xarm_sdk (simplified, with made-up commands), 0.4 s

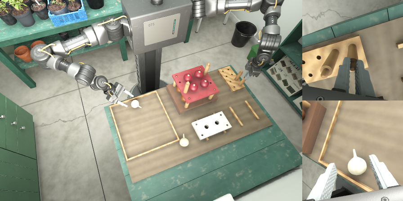R 385 -304 135, 29 58 -76, 54 -76 -37, 58. L 483 454 124, 0 0 -100, 87 -50 0, 10. Base. Camera 910 -359 1068, -45 17 -88, 36 93 0
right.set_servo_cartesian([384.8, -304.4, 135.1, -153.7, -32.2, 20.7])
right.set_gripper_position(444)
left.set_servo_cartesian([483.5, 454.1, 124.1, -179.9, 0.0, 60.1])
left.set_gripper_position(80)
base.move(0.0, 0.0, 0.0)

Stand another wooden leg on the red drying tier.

right.set_servo_cartesian([384.8, -304.5, 135.1, -153.7, -32.2, 20.7])
left.set_servo_cartesian([483.7, 454.3, 145.9, -179.9, 0.0, 60.1])
left.set_gripper_position(2)
